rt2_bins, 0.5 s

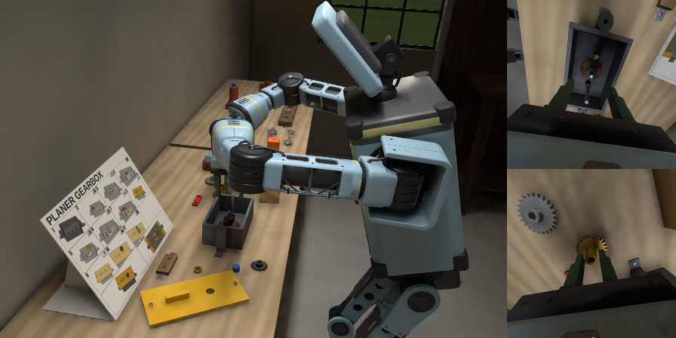R 545 -211 43, 0 0 -100, -98 20 0, 27. L 472 3 135, 0 0 -100, 100 -1 0, 61. Base. Camera 231 1200 815, 13 -89 -44, -99 -16 4

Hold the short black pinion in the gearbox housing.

0 127 128 150 128 128 128 173 128 128 72 130 128 126 146 128 128 128
